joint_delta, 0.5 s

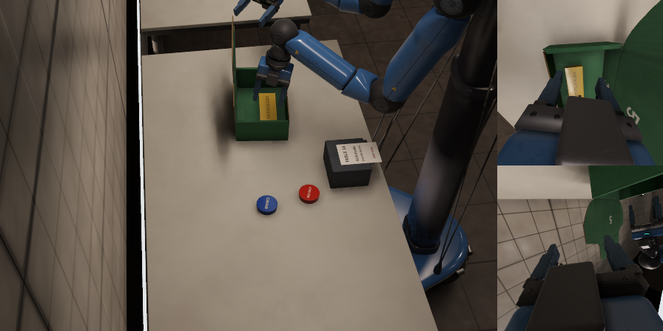R joints 37 7 89 75 -90 96, 531 -287 1078, 60 76 -26, -79 62 0, 88. L joints -29 11 102 -9 -107 103, 478 35 1022, 16 8 -98, 96 -22 14, 65. Torso joints 834. Base. Camera 544 1410 2299, 0 -66 -75, -100 1 0

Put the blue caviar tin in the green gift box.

R499500501499501500500 L683425589528519058500 B500500500
